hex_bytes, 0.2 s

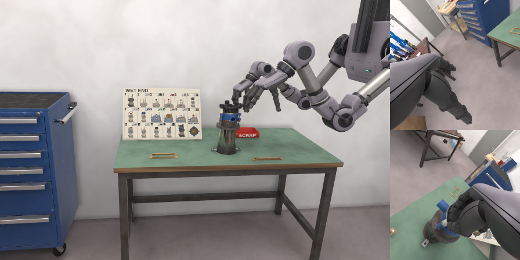R 268 364 1657, 0 100 0, -93 0 -37, 19, tips 15 30 124, 22 64 125, 5 64 125, -11 40 60, -27 37 55. L 245 240 1047, 0 100 0, 100 0 6, 96, tips 15 12 123, 26 -105 124, 5 -106 125, -16 -106 122, -40 -102 103. Base. Camera 653, 1 30 95, 100 -4 0

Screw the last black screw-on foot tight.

7FF808800801808CD2F4A8008008008008008008008008008008007F47FF8007EE800800800800800800000800800800800800800800800800800800800800800800800800800
